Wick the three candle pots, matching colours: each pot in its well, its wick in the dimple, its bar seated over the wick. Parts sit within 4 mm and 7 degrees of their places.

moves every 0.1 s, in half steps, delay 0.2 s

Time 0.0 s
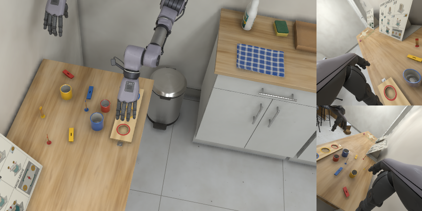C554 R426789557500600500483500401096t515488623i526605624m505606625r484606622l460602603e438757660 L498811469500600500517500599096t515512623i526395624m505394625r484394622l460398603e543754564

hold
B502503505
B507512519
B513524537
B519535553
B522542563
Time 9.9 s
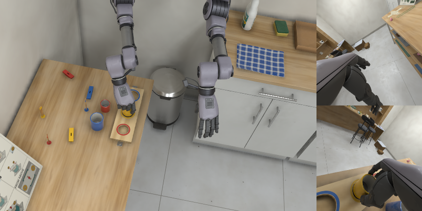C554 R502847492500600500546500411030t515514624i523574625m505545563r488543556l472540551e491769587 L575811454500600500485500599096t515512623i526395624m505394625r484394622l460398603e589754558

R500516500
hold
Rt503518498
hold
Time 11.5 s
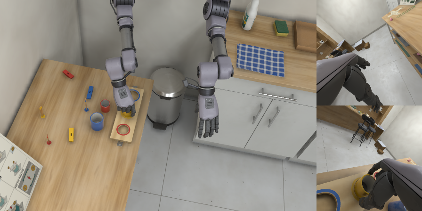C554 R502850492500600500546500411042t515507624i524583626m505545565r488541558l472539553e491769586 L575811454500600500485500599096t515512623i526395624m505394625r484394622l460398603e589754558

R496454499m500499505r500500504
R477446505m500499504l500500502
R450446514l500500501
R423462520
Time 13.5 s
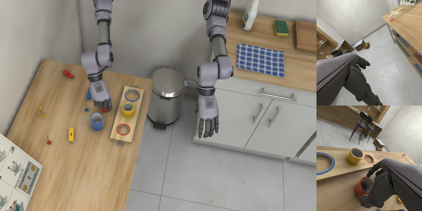C554 R476851498500600500545500411036t515511624i524582626m505543574r489540566l473538559e469766590 L575811454500600500485500599096t515512623i526395624m505394625r484394622l460398603e589754558

hold
hold
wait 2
Rt500501500i500498500
Rt500505500i500495500
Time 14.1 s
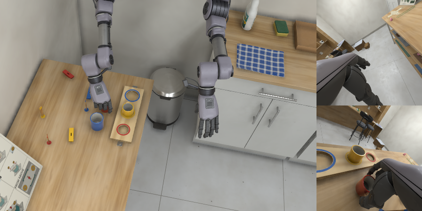C554 R476854498500600500545500411038t515510624i524583626m505543575r489540566l473538560e470766589 L575811454500600500485500599096t515512623i526395624m505394625r484394622l460398603e589754558

Rt500508500i499492500
Rt500511500i499490500
Rt500509500i500495500
Rt500498500
Rt501502500i500493499m500500499r500500499l500500499
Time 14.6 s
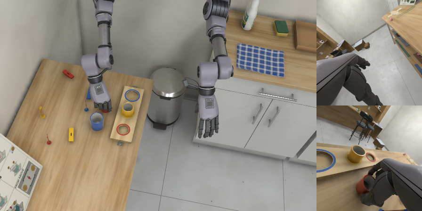C554 R476854498500600500545500411026t515518624i523575626m505543575r489540566l473538560e470766589 L575811454500600500485500599096t515512623i526395624m505394625r484394622l460398603e589754558

Rt501509498i499486497m500500497r500500497l500500497
R500496500t501516497i498483496
R501476498t501517497i499485496m500500497r500500497
R504454493t502519497i498483496m500500497r500500497l500500498
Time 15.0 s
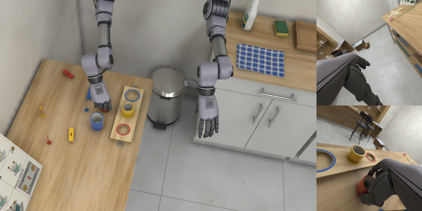C554 R476854498500600500545500411026t515517624i523572625m505544573r489540565l473538558e470766589 L575811454500600500485500599096t515512623i526395624m505394625r484394622l460398603e589754558

R523444468t503518497m500500497r500500497l500500498
R544444443m500500497r500500497l500500498
R561464418t504518497m500500497r500500497l500500498
R568488410
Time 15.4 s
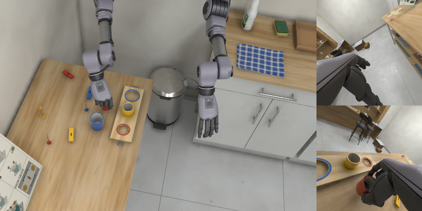C554 R479845494500600500545500411025t513518624i523572626m505544569r489540561l473538556e470766590 L575811454500600500485500599096t515512623i526395624m505394625r484394622l460398603e589754558

R573504405m500500497r500501497l500501498
R566512413
R545526438m500500497l500501498
R523534468m500501498r500501499l500501498
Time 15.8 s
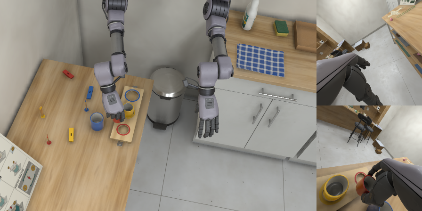C554 R493843475500600500545500411025t514518624i523572626m505544566r488541558l473538553e483767574 L575811453500600500485500599096t515512623i526395624m505394625r484394622l460398603e589754558

R508526490
hold
hold
hold
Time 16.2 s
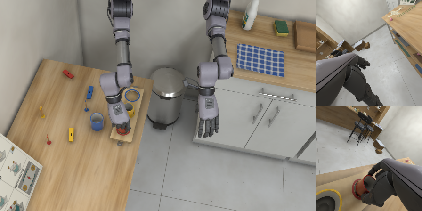C554 R498848469500600500546500411025t514518624i523572626m505545563r488542556l472539551e489765562 L575811454500600500485500599096t515512623i526395624m505394625r484394622l460398603e589754558

hold
R500500500
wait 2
R502504500
R504508499502500500500
R502516500
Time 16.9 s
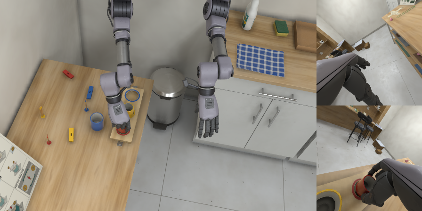C554 R498848469500600500545500411025t514518624i523572626m505545563r488542556l472539551e489765562 L575811454500600500485500599096t515512623i526395624m505394625r484394622l460398603e589754558

R500520500t504518497m500500499r500501499l500501500
R499520502
R500514500
hold
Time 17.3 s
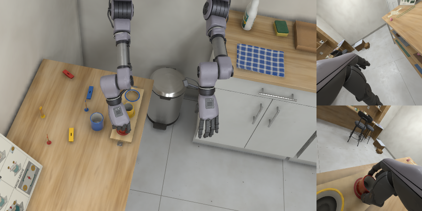C554 R498852469500600501545501411025t514518624i523572626m505545563r488542556l472540551e490764559 L575811454500600500485500599096t515512623i526395624m505394625r484394622l460398603e589754558

hold
R500502500
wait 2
Rt503513498i499487497
R500500500t501504499i500495499
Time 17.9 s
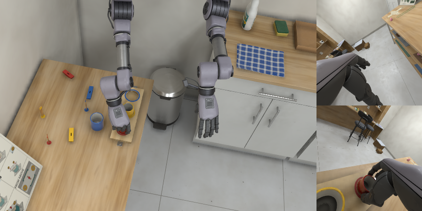C554 R498853469500600501545501411025t515518624i523572626m505545562r488543555l472540551e490764558 L575811454500600500485500599096t515512623i526395624m505394625r484394622l460398603e589754558

Rt500499500i500501500
R500498502
Ri500501500
R500496500t500499500i500501500
Rt500497500i500503500
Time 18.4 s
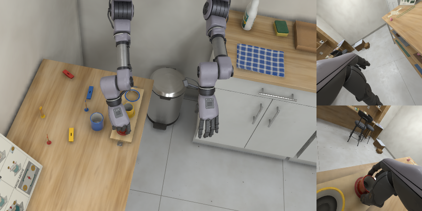C554 R498853469500600501545501411028t515516624i523574626m505545562r488543555l472540551e490764558 L575811454500600500485500599096t515512623i526395624m505394625r484394622l460398603e589754558

R500496498t500494500i501507500m500499503r500499503l500499502
R500490500t500492500i501509500m500499506r500499505l500499504
R500480502t500491500i501510500r500499505l500499504
R500466502500498500500t500490500i501510500m500500506r500499505l500499505
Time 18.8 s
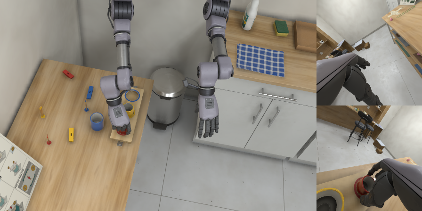C554 R498852469500600501545501411034t515512625i523579626m505544564r488542557l472540552e490764559 L575811454500600500485500599096t515512623i526395624m505394625r484394622l460398603e589754558

R496450501500494500500t500491500i501510500m500500506r500499505l500499504
R476434503500488500500m500500505r500499505l500499504
R453424509500482500500i500503500m500500503l500499502
R426442517500480500500
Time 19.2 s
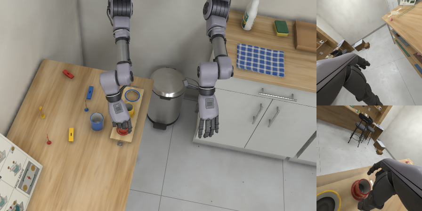C554 R497843469500600501548501412052t515501625i525592626m505543572r489541563l473538558e489765563 L575811454500600500485500599096t515512623i526395624m505394625r484394622l460398603e589754558

R408468521500478500500m500500501
R399496523500478500500
R401510523500480498500
R428526517500486498500
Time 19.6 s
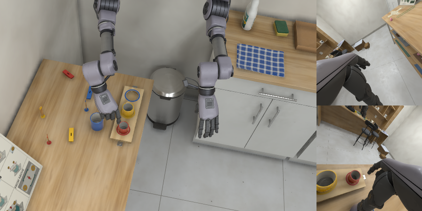C554 R482833473499600500561501420054t514499625i525593626m505543574r489540566l473538559e475765568 L575811454500600500485500599096t515512623i526395624m505394625r484394622l460398603e589754558

R455534510500490500500
R484524504
hold
hold
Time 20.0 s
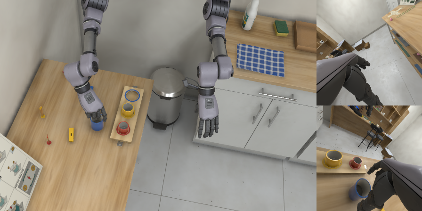C554 R468838476500600500568500427054t514499625i525593626m505543574r489540566l473538559e462761566 L575811454500600500485500599096t515512623i526395624m505394625r484394622l460398603e589754558

R500500500
R500502500t501501500i500499500
R503508495t501504500i500496500
R506518490
R506534490t500503500i500497500
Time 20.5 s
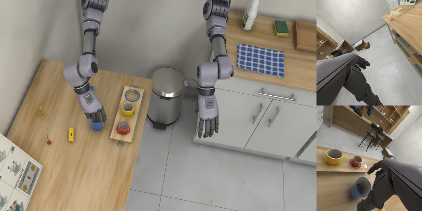C554 R468839476500600500568500427053t515500625i525593626m505543574r489540566l473538559e462761566 L575811454500600500485500599096t515512623i526395624m505394625r484394622l460398603e589754558

R501544496t501518500i499483500m500500498r500500498l500500498
R500538500t500501500i500499500m500501500r500500501l500500501
R500524500m500500501r500500501l500500501
R500512500t499492499i501509499m500500501l500500501
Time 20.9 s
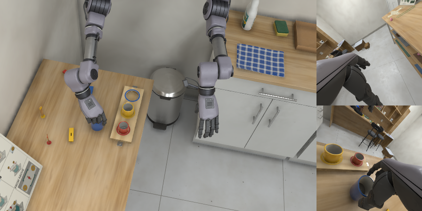C554 R469847474500600500568500427037t516510625i524582626m505543573r489540565l473538559e466760560 L575811454500600500485500599096t515512623i526395624m505394625r484394622l460398603e589754558

R500506502i500504500
Rt500499500i500501500
R500500500
hold
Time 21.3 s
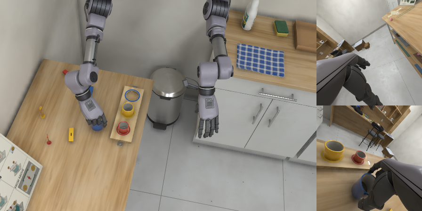C554 R469849475500600500568500427048t515504624i524590626m505544574r489540566l473538560e467760558 L575811454500600500485500599096t515512623i526395624m505394625r484394622l460398603e589754558

hold
hold
R498500499
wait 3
Ri500499500
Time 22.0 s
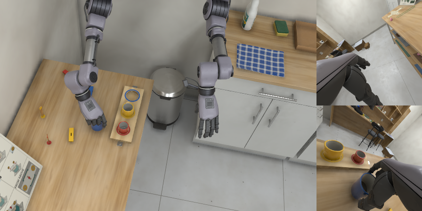C554 R468849474500600500568500427047t515504625i524589626m505544574r489540566l473538560e467760558 L575811454500600500485500599096t515512623i526395624m505394625r484394622l460398603e589754558

Rt500504500i500495500
Rt500507500i499492500
Rt500510500i499490500
Rt500510500i500495500
Ri500495500
Rt500500499
